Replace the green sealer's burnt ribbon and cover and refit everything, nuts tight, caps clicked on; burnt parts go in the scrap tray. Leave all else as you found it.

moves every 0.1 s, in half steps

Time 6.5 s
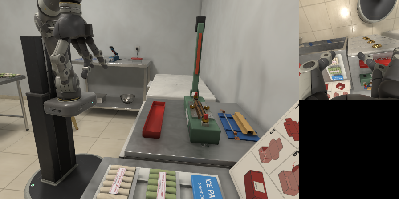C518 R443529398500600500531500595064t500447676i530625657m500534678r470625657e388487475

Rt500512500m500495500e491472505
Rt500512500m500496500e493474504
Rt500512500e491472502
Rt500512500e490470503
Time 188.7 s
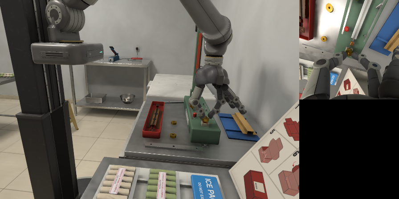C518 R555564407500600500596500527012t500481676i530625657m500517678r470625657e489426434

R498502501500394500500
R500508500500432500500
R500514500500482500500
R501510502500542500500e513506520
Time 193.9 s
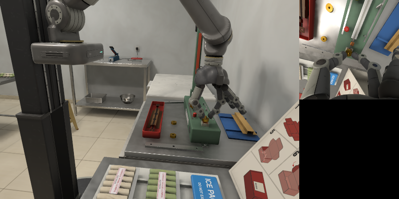C518 R555564407500600500599500517013t500481676i530625657m500517678r470625657e490426435

R500500500501394502500
R499506498501432502500
R500514500500482500500
R499512503500540500500
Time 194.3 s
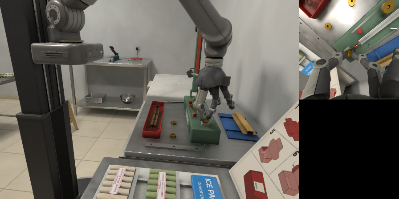C518 R555565407500600500578500563013t500481676i530625657m500517678r470625657e488427429

R498506501500590500500
R500508500500612500500
R500506500500616500500
R498506501500616500500
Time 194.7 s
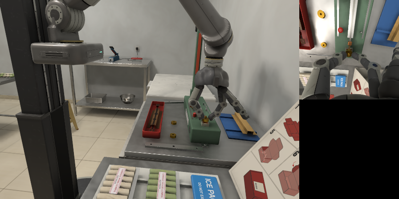C518 R555565407500600500598500482013t500481676i530625657m500517678r470625657e491427437

R498506501500616500500
R500506500500616500500
R500506500500616500500
R500506500500614500500
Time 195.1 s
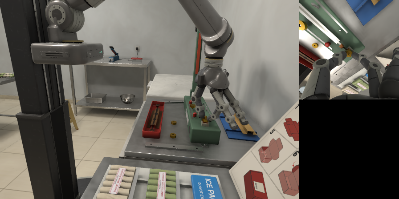C518 R555565407500600500549500413014t500481676i530625657m500518678r470625657e494429446

R500506500500614500500m500499499
R500506500500616500500
R498506501500616500500
R500506500498616501500
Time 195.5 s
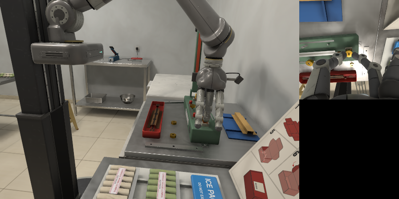C518 R555565407500600501465501406014t500481676i530625657m500518678r470625657e498433456

R500506500498614501500t500501500e517532557
R500504500497614499500t500505498i500497503m500493498r500497503
R500506500498616501500i500493506r500494505
R500506500500616500500i500493506r500493506
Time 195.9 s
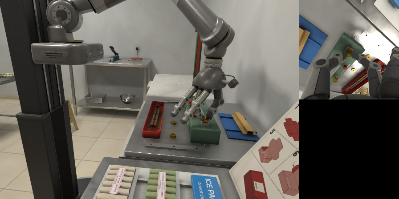C518 R555566407500600500406500466012t500482675i530620661m500517677r470621660e501439467

R500506500500614500500i500495504r500494505
R498504501500614500500i500495503m500494498r500494505
R500504500498616501500
R500506500498614501500t500504499i500496503r500498501
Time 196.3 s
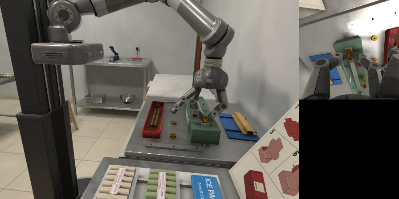C518 R555566407500600500413500550012t500481675i530614665m500517677r470614666e503447476

R500506500500608500500
R500504500500572500500
R500504500500530500500r500498501
hold
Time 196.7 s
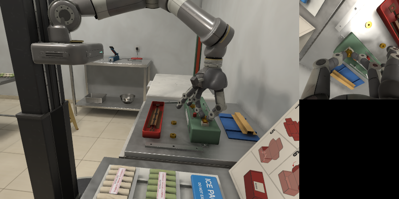C518 R555566407500600500442500582012t500481675i530613666m500516677r470613666e504453480

hold
R500496500t500503499m500496498
R500490500500492500500t500500501i500512491m500499500r500512491
R500492500500454500500t500503499i500508494m500495499r500509494
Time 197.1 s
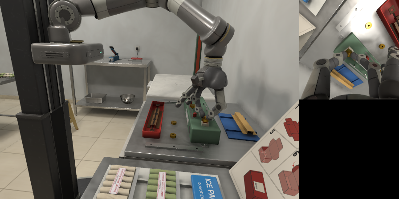C518 R554565407500600500436500577009t500482675i530619662m500515676r470619662e504452480

R500496500500414500500t500498501i500509492m500503502r500510492
R499498498500394500500
R499498498500388500500i500505496
R502498499500388500500r500503497
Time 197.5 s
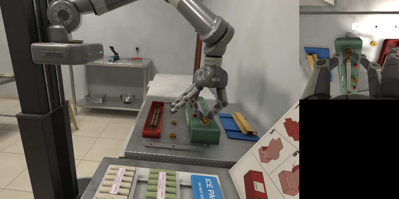C518 R554564407500600500400500506012t500481676i530622659m500517678r470622659e502444473

R502498499500388500500i500504496
R500500500500388500500
R500500500500388500500i500501499
R500498500500388500500
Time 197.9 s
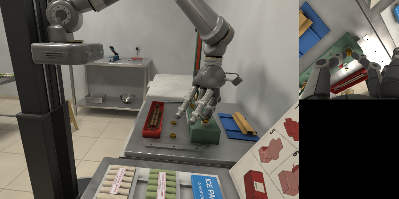C518 R555564407500600500431500428013t500481676i530625657m500517678r470622659e499436464

R502498499500388500500
R499500498501388502500
R500500500501388502500
R502500499500388500500
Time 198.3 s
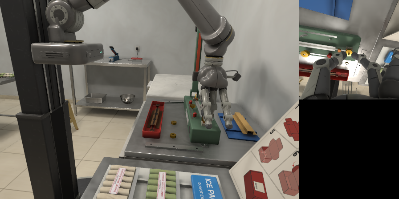C518 R555564407500600499511500401013t500481676i530625657m500517678r470622659e496431454

R500500500502390499500
R498500501502390499500
R500500500500388500500e487490464
R500500500500388500500
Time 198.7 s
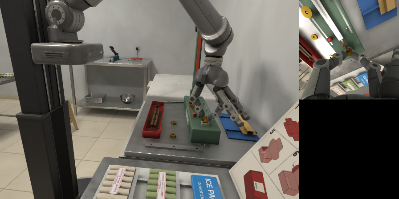C518 R555564407500600500583500444013t500481676i530625657m500517678r470622659e493427444

R501500502500388500500
R500500500500388500500
R500500500501388502500
R500500500501388502500
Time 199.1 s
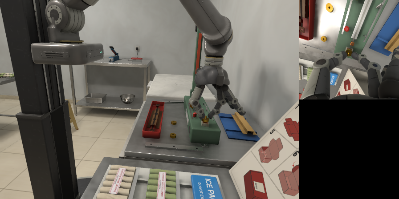C518 R555564407500600500596500527013t500481676i530625657m500517678r470622659e490426435

R498502501500394500500
R498506501500432500500
R500512500500482500500
R501512502500542500500
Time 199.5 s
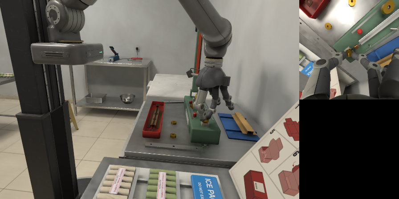C518 R555565407500600500578500563013t500481676i530625657m500517678r470622659e488427429

R500506500500590500500
R500506500500610500500
R500506500500616500500
R500506500500616500500m500499500
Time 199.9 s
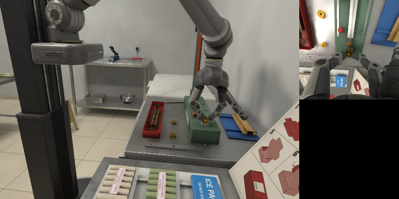C518 R555566407500600500598500482013t500481676i530625657m500518678r470622659e491427437

R500506500500616500500
R500506500500616500500
R500506500500616500500
R498506501500614500500e519516551
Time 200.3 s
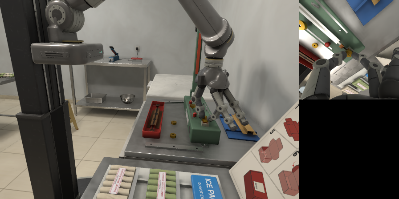C518 R555566407500600500549500413013t500481676i530625657m500518678r470622659e494429446

R498506501500614500500
R500506500500616500500
R500506500498616501500
R498506501498616501500
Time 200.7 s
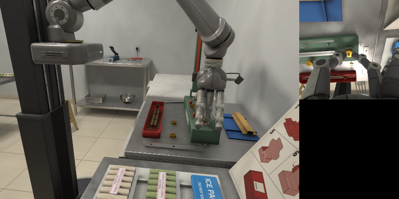C518 R555566407500600500476500403014t500481676i530625657m500518678r470622659e498433457

R498506501497616499500m500498500
R500506500499614498500
R500506500500614500500
R500506500500616500500
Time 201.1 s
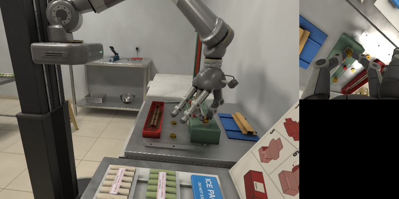C518 R554566407500600500406500466013t500480676i530625657m500517678r470622659e501439467

R501506502500616500500
R501506502500616500500
R500506500498614501500
R500506500498612501500t500501501
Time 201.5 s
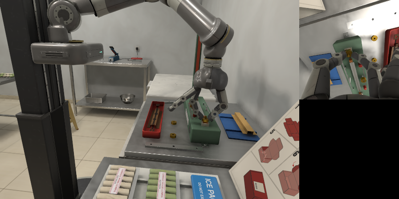C518 R554566407500600500413500550013t500480676i530625657m500517678r470622659e503447476

R501506502500608500500
R502506499500574500500
R500506500500530500500t500501500m500498499
R500506500m500498499
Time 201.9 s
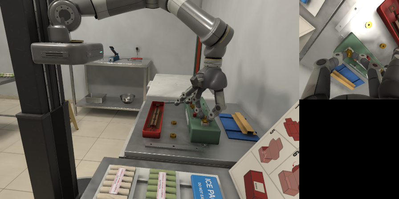C518 R555566407500600499442501582013t500481676i530625657m500517678r470622659e504453481

hold
Rt500499500m500500499
R500498500t500496500m500502499
R500492500501498502500t500499500m500499500
R500490500500464500500m500501500r500502498
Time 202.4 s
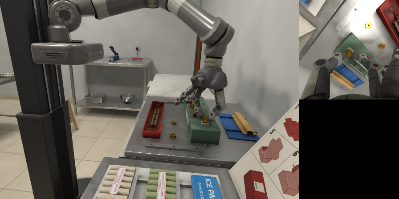C518 R554565407500600500441500581016t500479676i530625657m500518677r470622659e504453481

R500494500500420500500t500506498i500497502m500494498r500501499
R499498498500396500500t500501500i500499501m500500501r500502498
R501498497502390499500t500503499m500497499
R502498499500388500500t500499500i500502499m500501501r500505496
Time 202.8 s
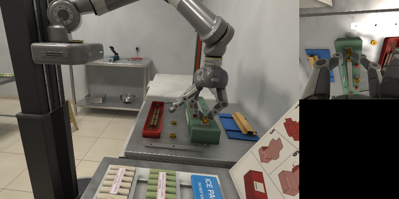C518 R554564407500600500401500511011t500482675i530624657m500516677r470621660e502444474

R500498500500388500500
R500500500500388500500r500503497e489470463
R502500499500388500500
R500500500500388500500
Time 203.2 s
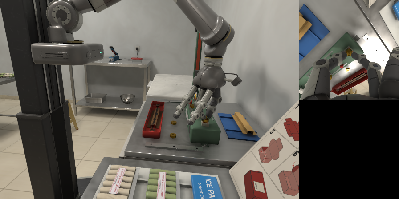C518 R555564407500600500427500431013t500481675i530623658m500517678r470625657e500437465

R500498500500388500500
R500500500500388500500
R502500499500388500500
R502500499501388502500i500502498
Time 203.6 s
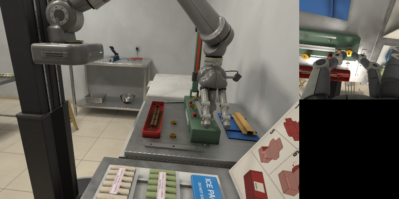C518 R555564407500600500506500400013t500481675i530623658m500517678r470625657e497431455

R500498500501388502500
R500500500500388500500
R500500500500388500500
R500500500500388500500
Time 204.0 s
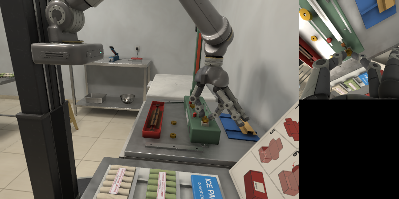C518 R555564407500600499580500441013t500481675i530623659m500517678r470625656e493428445

R500500500501388502500
R498500501501388502500
R499500503500390500500
R498500501502390499500
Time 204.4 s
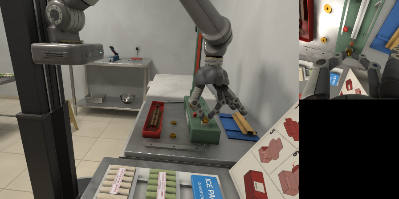C518 R555564407500600500597500523013t500481675i530623659m500517678r470625656e490426435

R500500500501390502500
R500506500500422500500
R500514500500470500500
R498512501500530500500
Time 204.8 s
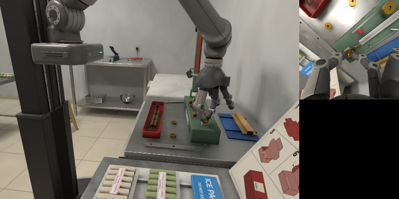C518 R555566407500600500579500561012t500481675i530623659m500517678r470625656e488427429

R500506500500582500500
R500506500500608500500t500500501e519504544
R500506500500616500500
R500506500500616500500
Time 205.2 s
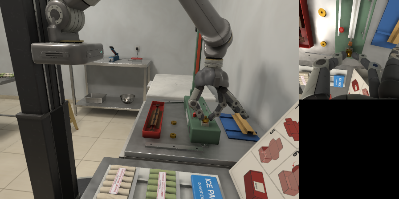C518 R555566407500600500599500486014t500481676i530623659m500518678r470625656e491427437

R500506500500616500500
R499506503500616500500m500499500
R502506504500616500500
R501504502500616500500m500498500
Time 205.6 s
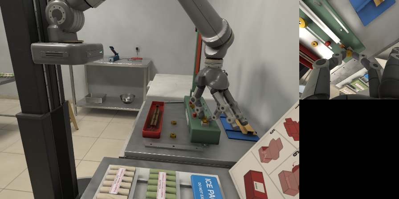C518 R555566407499600500562500422016t500479676i530623659m500519678r470625656e495429446

R500504500499616498500
R500504500499616498500
R505504502499616498500t500503499m500496499
R516506500499616498500t500504499
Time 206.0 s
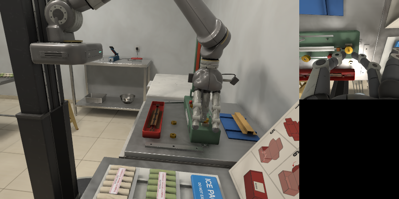C518 R550567408498600501470501405013t500480676i530623659m500516678r470625656e497433456

R526506497496616497500t500504499m500499500
R535506488494618497500m500501500
R522510490498620501500e520548555
R506510490497620499500t500498501
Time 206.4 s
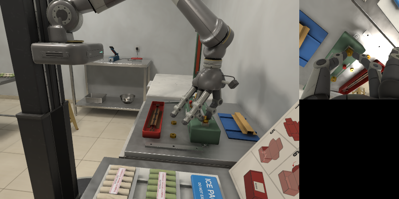C518 R555566408500600501408500461015t500482675i530623659m500520679r470625656e501439466

R502510492497618499500t500499501m500497499
R501508493498616501500m500496499
R499508494498616501500m500495499
R499506498500614500500
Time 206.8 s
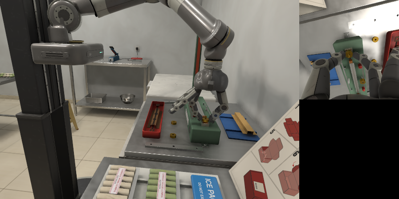C518 R555567407500600500407500536020t500477677i530623659m500521679r470625656e503448476

R500504500500612500500t500503499m500495498
R499492498501582502500t500501498m500499498
R500474500504538503500
R500472500505510504500t500501498
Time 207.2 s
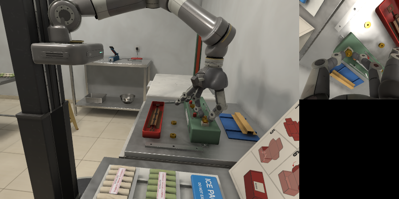C518 R555565407499600502442498582019t500477676i530623659m500519677r470625656e504453480

R502486499m500501500
R502498499t500499500m500502501
Rm500502501
hold
